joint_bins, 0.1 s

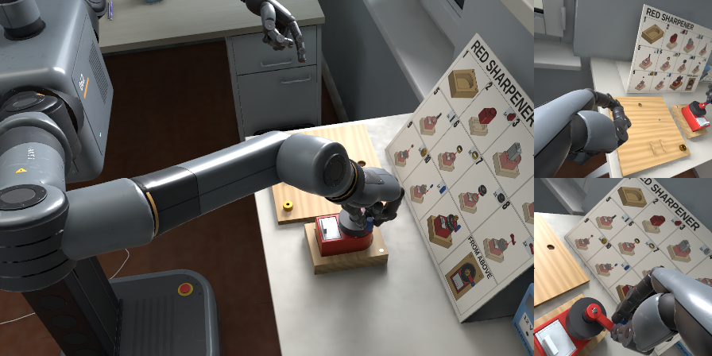R joints 95 100 -102 122 84 -37 26, 574 -307 1004, 3 2 -100, 94 35 3, 3, tips 17 35 123, 24 51 125, 6 58 124, -14 42 56. L joints 39 92 -40 117 -58 45 -134, 472 113 1066, -27 -77 -58, -94 7 35, 0, tips 35 -77 94, 29 -110 121, 6 -40 65, -13 -37 60. Torso joints 623. Base. Camera 389 -865 1690, 3 70 -71, 99 -12 -7

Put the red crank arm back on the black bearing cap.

127 127 128 127 131 129 124 0 128 128 128 128 128 128 128 128 128 128 128 128 128 128 128 128 128 128 128 0 128 128 128 128 128 128 128 128 128 128 128 128 128 128 128 128
